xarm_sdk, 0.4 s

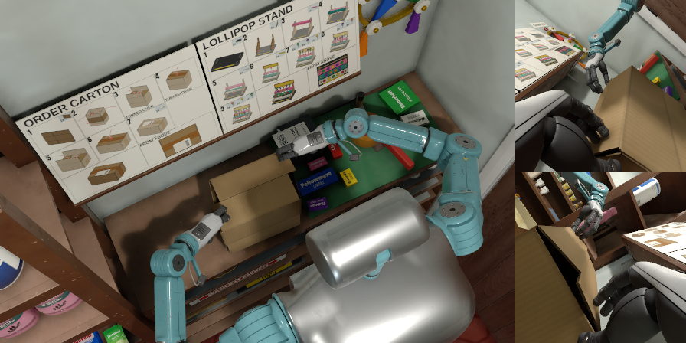R 491 -70 206, 35 40 -85, 3 90 44, 36, tips 15 21 125, 21 75 126, 4 70 125. L 395 202 204, 30 -33 -90, -34 84 -42, 33, tips 15 -23 124, 21 -70 126, 4 -72 126. Base. Camera -154 285 1648, 40 -16 -90, -46 -89 -5
right.set_servo_cartesian([491.2, -70.2, 205.5, 152.7, 17.4, 169.4])
right.set_gripper_position(321)
right.move_thumb(15.4, 21.4, 124.7)
right.move_index(20.8, 74.9, 125.7)
right.move_middle(3.8, 70.3, 125.2)
left.set_servo_cartesian([395.2, 201.6, 203.5, -154.8, 8.1, -154.4])
left.set_gripper_position(291)
left.move_thumb(14.9, -23.2, 124.4)
left.move_index(21.4, -70.1, 125.8)
left.move_middle(4.1, -72.0, 125.5)
base.move(0.0, 0.0, 0.0)

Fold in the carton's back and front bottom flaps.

right.set_servo_cartesian([494.7, -64.6, 194.7, 141.8, 15.9, 165.6])
right.set_gripper_position(267)
right.move_thumb(15.1, 23.3, 124.7)
right.move_index(21.3, 65.8, 124.8)
left.set_servo_cartesian([394.4, 195.6, 193.4, -144.7, 7.7, -152.3])
left.set_gripper_position(266)
left.move_thumb(15.2, -22.4, 124.6)
left.move_index(21.3, -67.8, 125.6)
left.move_middle(4.0, -69.0, 124.8)
base.move(-0.1, 0.1, 0.0)
